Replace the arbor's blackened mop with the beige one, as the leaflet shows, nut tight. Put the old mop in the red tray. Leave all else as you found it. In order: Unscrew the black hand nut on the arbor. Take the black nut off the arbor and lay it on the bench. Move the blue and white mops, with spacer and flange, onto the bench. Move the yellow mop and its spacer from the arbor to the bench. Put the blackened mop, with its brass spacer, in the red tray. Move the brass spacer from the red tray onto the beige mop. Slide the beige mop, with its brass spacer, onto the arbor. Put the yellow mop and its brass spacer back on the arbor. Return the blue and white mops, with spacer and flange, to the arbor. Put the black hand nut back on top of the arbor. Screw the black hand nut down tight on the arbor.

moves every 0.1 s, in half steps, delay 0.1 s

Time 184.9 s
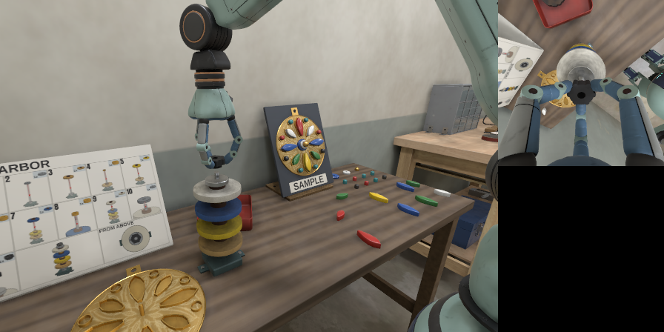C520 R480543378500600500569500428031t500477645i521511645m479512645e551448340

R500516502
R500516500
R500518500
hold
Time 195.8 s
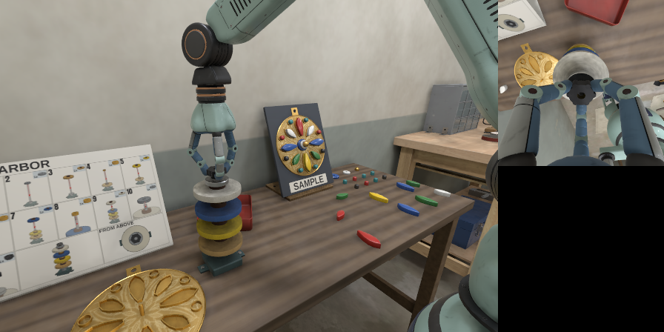C520 R480549378501600500597499476030t500477645i520512645m480512645e550449341

Rt500527485i467479476m531479476
Rt500521490i475484484m524483484
Rt500507497i491494496m509494496
Rt500499500i501500500m499500500
Rt500497500i502501500m498501500
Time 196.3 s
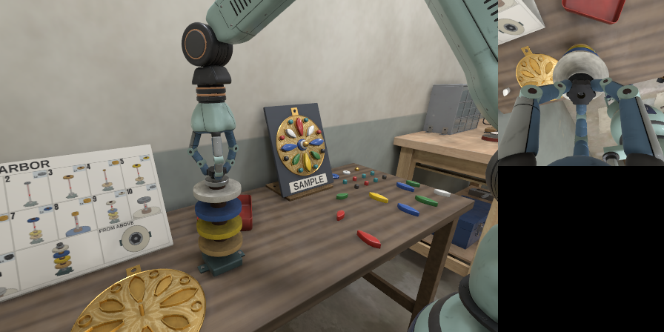C520 R480549378501600500597499474032t500476645i521512646m480512645e550449341

Rt500496500i504502500m496502500
Rt500492500i507504500m493504500
Rt500493501m492504501
Rm495502501
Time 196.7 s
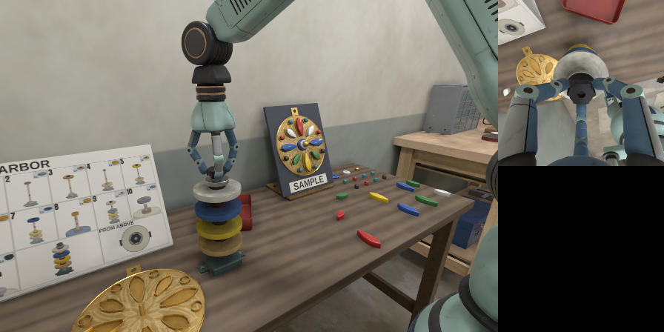C520 R480548378500600500597499474047t500468646i528516646m473516646e550449341

R500502500500492500500
R500500500500452500500
R500500500500408500500
R500500500500388500500
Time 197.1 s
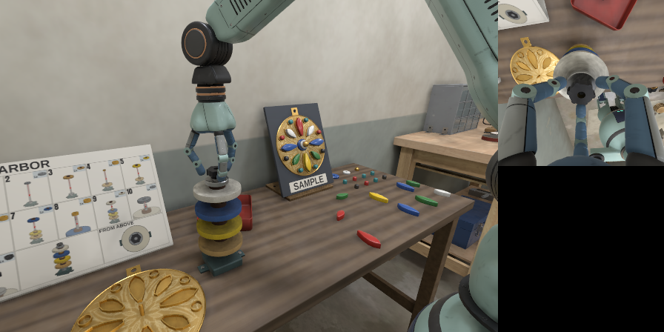C520 R480548378501600500600499499051t500467646i530517646m471517647e550449341

R500500500498386500500
R500500500498386500500
R500500500500386500500
R500500500500386500500
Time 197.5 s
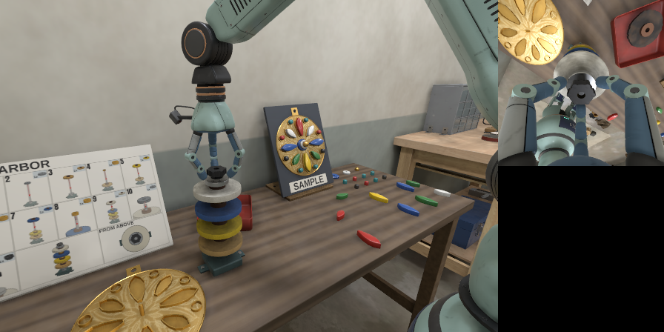C520 R480548378501600500565500576051t500467646i530517646m471517647e550449341

R500500500498388500500
R500500500498384500500
R500500500500386500500
R500500500500386500500
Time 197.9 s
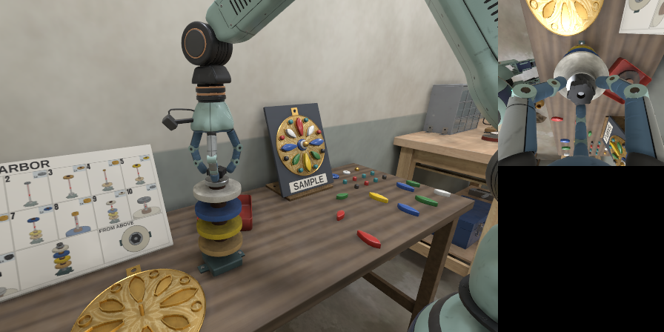C520 R480548378500600500474500596051t500467646i530517646m471517647e550449341

R500500500498386500500
R500500500498384500500
R500500500500386500500
R500500500500386500500
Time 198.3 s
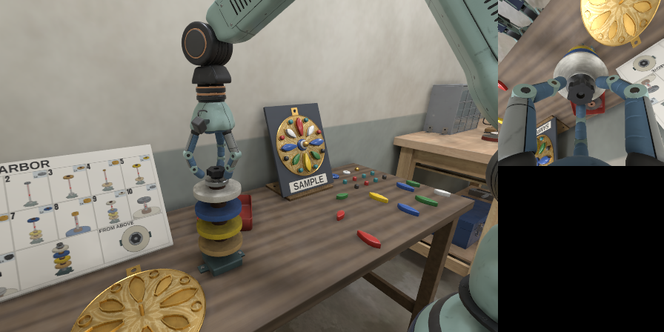C520 R480548378500600500409500541051t500467646i530517646m471517647e550449341

R500500500500386500500
R500500500500388500500
R500500500500386500500
R500500500500388500500
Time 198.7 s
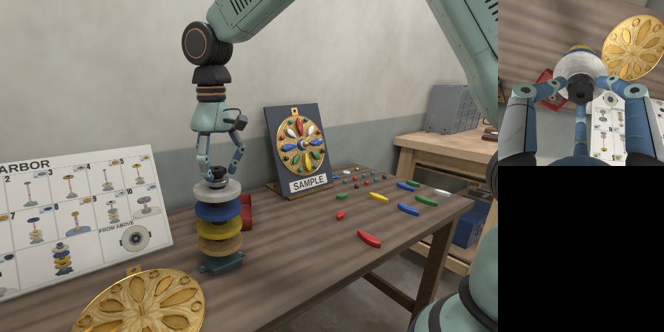C520 R480548378500600500410500457051t500467646i530517646m471517647e550449340

R500500500500386500500
R500500500500386500500
R500500500500386500500
R500500500500386500500
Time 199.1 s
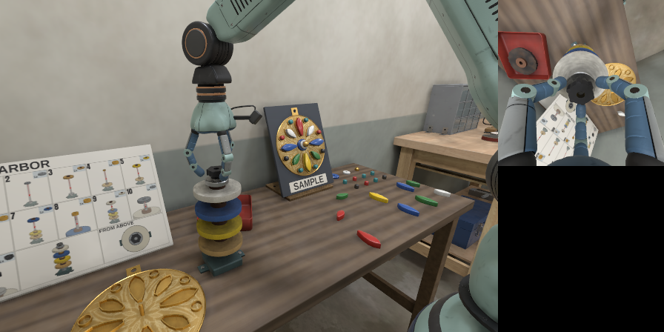C520 R480548378500600500475500403051t500467646i530517646m471517647e550449340

R500500500500392500500
R500500500500436500500
R500500500500480500500
hold
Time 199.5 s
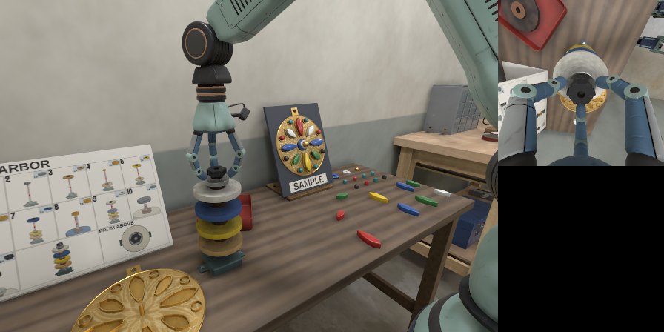C520 R480548378500600500525500403051t500467646i530517646m471517647e550449341

R500500500500500500500
hold
Rt500506500i496498500m505497500
Rt500512500i490495500m510494500
Rt500512500m511494500
Rt500505500i491495500m505497500
